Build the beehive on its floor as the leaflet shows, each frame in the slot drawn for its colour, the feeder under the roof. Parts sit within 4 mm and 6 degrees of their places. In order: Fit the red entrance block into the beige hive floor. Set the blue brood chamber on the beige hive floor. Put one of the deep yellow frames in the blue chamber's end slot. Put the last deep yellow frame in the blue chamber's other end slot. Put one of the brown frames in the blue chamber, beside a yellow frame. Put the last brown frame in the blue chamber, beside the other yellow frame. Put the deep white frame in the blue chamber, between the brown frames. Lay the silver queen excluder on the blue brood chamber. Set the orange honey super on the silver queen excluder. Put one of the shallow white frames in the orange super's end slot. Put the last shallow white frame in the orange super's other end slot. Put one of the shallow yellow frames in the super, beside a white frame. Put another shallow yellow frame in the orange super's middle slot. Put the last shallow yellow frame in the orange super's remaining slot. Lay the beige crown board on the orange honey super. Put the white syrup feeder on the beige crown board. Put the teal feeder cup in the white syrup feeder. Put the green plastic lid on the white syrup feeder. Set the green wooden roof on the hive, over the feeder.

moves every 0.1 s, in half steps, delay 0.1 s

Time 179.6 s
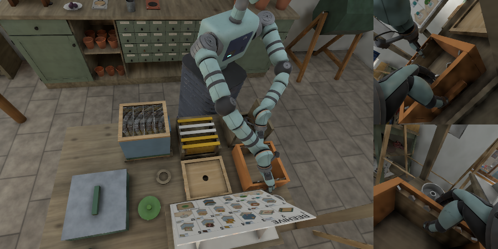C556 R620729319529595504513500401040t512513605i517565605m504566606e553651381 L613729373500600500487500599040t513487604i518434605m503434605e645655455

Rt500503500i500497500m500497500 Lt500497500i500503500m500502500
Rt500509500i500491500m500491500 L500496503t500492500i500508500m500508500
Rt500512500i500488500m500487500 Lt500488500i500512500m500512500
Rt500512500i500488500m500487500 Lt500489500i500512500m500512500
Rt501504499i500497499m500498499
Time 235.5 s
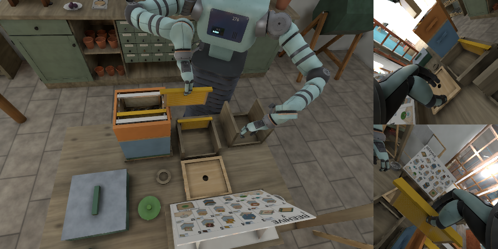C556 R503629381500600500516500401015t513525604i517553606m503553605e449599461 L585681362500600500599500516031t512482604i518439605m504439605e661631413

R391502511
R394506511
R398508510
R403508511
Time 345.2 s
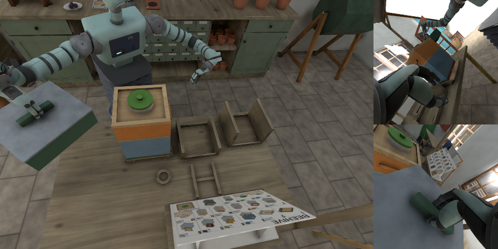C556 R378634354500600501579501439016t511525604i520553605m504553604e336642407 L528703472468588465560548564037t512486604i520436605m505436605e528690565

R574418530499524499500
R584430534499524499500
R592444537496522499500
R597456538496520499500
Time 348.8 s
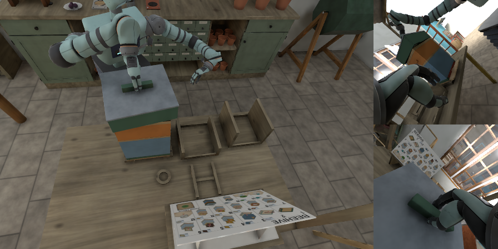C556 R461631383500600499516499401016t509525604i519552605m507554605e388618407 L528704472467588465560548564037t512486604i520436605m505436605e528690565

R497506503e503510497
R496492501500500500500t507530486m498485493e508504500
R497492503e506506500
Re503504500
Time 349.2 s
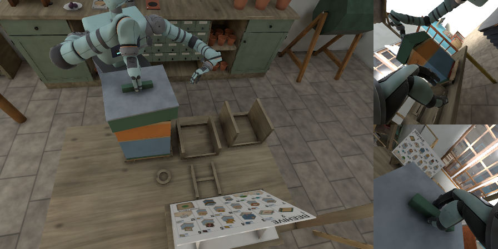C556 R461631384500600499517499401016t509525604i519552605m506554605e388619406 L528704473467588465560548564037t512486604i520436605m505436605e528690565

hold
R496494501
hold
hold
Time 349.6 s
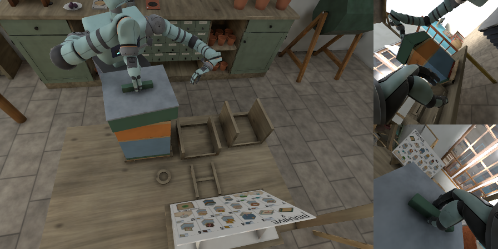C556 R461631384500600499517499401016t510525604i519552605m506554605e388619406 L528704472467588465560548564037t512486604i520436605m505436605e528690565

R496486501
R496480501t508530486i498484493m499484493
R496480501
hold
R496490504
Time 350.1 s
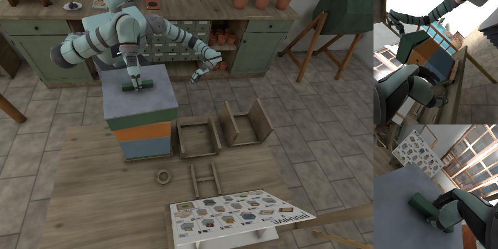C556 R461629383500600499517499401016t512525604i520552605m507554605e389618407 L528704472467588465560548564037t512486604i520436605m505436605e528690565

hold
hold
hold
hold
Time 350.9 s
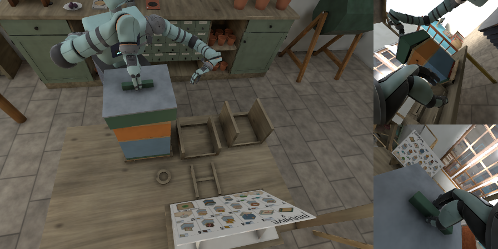C556 R461629383500600499517499401016t513524604i520552605m507553605e389618407 L528704472467588465560548564037t512486604i520436605m505436605e528690565

hold
hold
hold
hold
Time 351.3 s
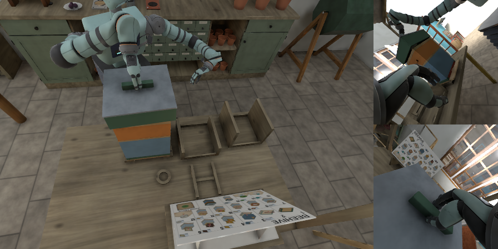C556 R461629383500600499517499401016t513524604i520552605m507553605e389618407 L528704472467588465560548564037t512486604i520436605m505436605e528690565

R496496501
R494500503500504500500
R494502503500508500500
R494502503500506500500
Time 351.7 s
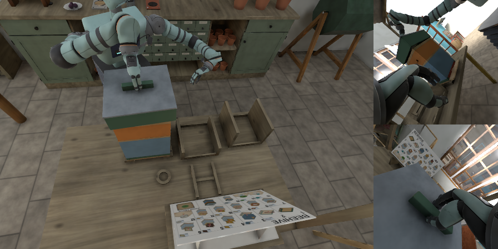C556 R461630383500600499515499401016t513524604i520552605m507553605e389618407 L528704472467588465560548564037t512486604i520436605m505436605e528690565

R494502503500504500500
R496504501
R497504503500500500500
R497502503
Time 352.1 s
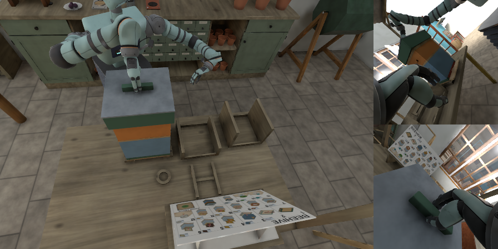C556 R461632383500600499512499401016t513524604i521552605m507553605e388618407 L528704472467588465560548564037t512486604i520436605m505436605e528690565

R496502504
R496502504
R497502503
R497504503
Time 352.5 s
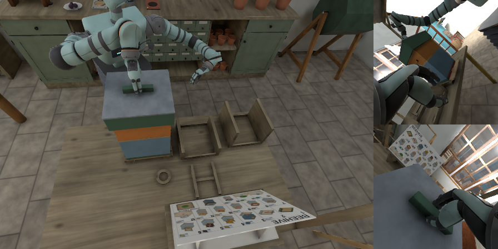C556 R461635384500600499512499401016t513524604i521552605m507553605e388619406 L528704472467588465560548564037t512486604i520436605m505436605e528690565

R496504501
R496500501
hold
hold
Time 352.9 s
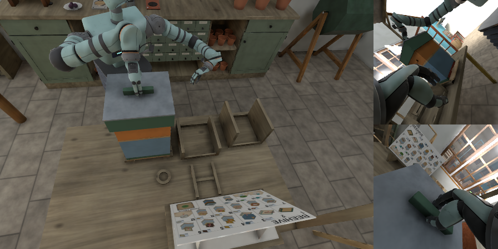C556 R461637383500600499512499401016t513524604i521552605m507553605e387620406 L528704472467588465560548564037t512486604i520436605m505436605e528690565

hold
R497496503t503516495i498491497m498493497
R497494503t501500500i500499500m500499500
Rt500499500i500501500m500501500
R496492501t500499500i500502500m501501500
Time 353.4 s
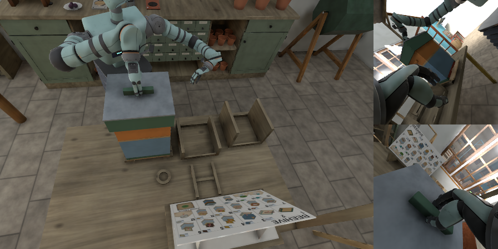C556 R461637383500600499512499401019t513523604i521553605m506554605e387620406 L528704472467588465560548564037t512486604i520436605m505436605e528690565

R496492501t500499500i500502500m500502500
R497492503t500498500i500503500m500503500
R497484503t500492500i500508500m500509500
R497470500t500488500i500513500m499513500
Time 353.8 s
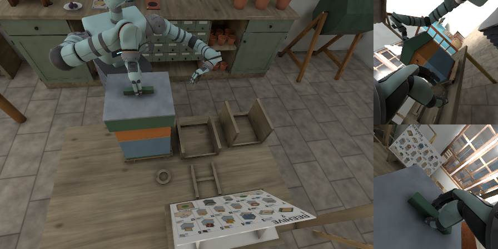C556 R461636384500600499512499401022t513521604i521556605m507556605e388620406 L528704473467588465560548564037t512486604i520436605m505436605e528690565

R496452501t500484500i500517500m499516500
R494438503t500483500i499518500m499517500
R492440506t500482500i499519500m499518500
R485450513t500483498i499514499m499517499
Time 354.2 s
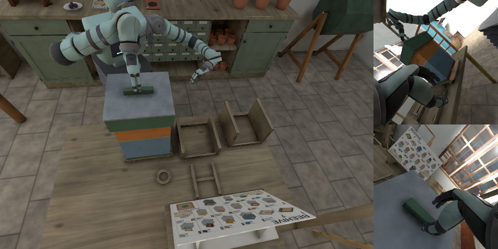C556 R460625384500600499512499401060t513503605i520576606m506575606e390613410 L528704472467588465560548564037t512486604i520436605m505436605e528690565

R468464527t500489498i500508499
R447476540i500504499
R430484555m500502500
R422488563e418458521
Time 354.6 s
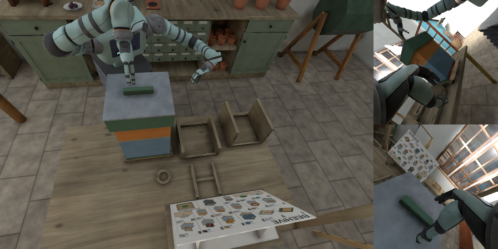C556 R454619389500600498512498401081t513490603i520587605m505589605e383608411 L529704472467588465560548564037t512486604i520436605m505436605e528690565

R422490566e417454531
R424492563e425464531
R433496557
R443502547
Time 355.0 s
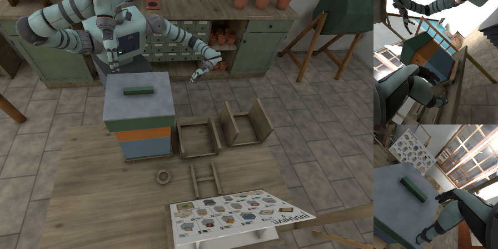C556 R436617404501600498512498401081t513489603i520589604m505590605e361598418 L528704473467588465560548564037t512486604i520436605m505436605e528690565

R458508534
R471510524
R483506512
hold
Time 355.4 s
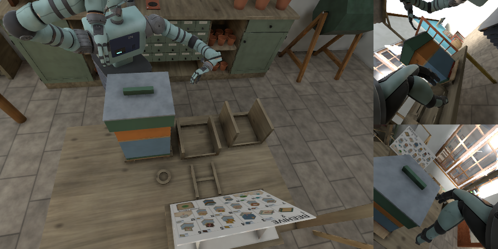C556 R428619411500600498512498401081t513489603i520589604m505590605e355598420 L528704472467588465560548564037t512486604i520436605m505436605e528690565

hold
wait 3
R499498501
hold
hold
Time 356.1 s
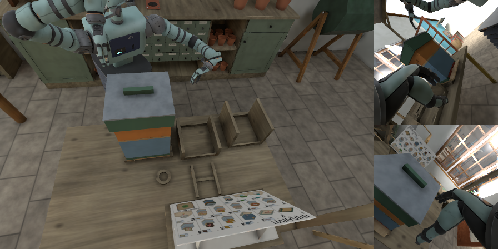C556 R428620411500600499512499401081t513489603i520589604m505590605e355598420 L528704472467588465560548564037t512486604i520436605m505436605e528690565

hold
hold
hold
hold
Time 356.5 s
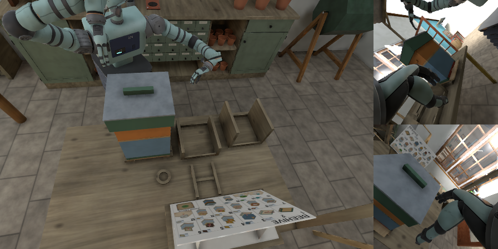C556 R428620411500600499512499401081t513489603i520589604m505590605e355598420 L528704472467588465560548564037t512486604i520436605m505436605e528690565

hold
hold
hold
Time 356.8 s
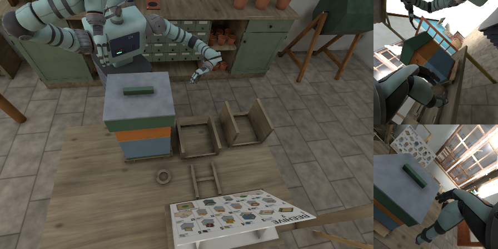C556 R428620411500600499512499401081t513489603i520589604m505590605e355598420 L528704472467588465560548564037t512486604i520436605m505436605e528690565

hold
hold
hold
hold
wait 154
done
